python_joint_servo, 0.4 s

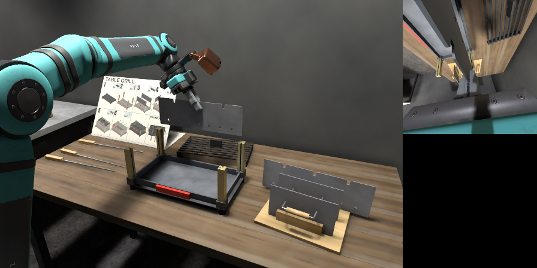R joints -21 14 80 -36 90 96, 787 136 256, 16 -57 -81, 96 28 0, 2. Base. Camera 117 -477 546, 68 62 -39, 66 -75 -2
arm.servo_j([-0.363, 0.237, 1.391, -0.627, 1.569, 1.668])
arm.gripper.move(0.002)
base.move(0.000, 0.000, 0.000)

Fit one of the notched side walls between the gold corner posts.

arm.servo_j([-0.370, 0.237, 1.394, -0.622, 1.567, 1.673])
arm.gripper.move(0.000)
